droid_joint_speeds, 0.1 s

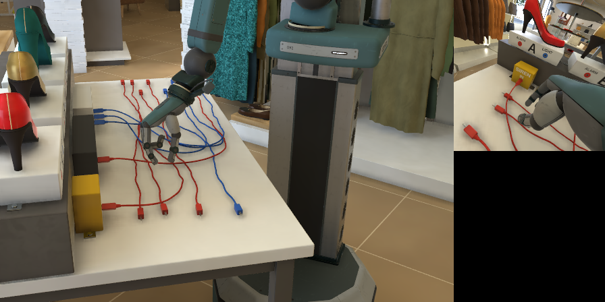R joints 24 49 116 -27 34, 576 -196 99, 29 24 -93, 64 -77 0, 11, tips 15 28 124, 15 65 126, 6 43 74. Torso joints 699. Base. Camera 1589 345 628, -85 -33 -41, -36 93 2

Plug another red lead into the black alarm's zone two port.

[-0.01, -0.01, 0.00, 0.01, 0.01, 0.89, 0.000, 0.000, 0.000, 0.000, 0.000, 0.000, 0.000, 0.000, 0.000, 0.000, 0.000, 0.000, -0.06]
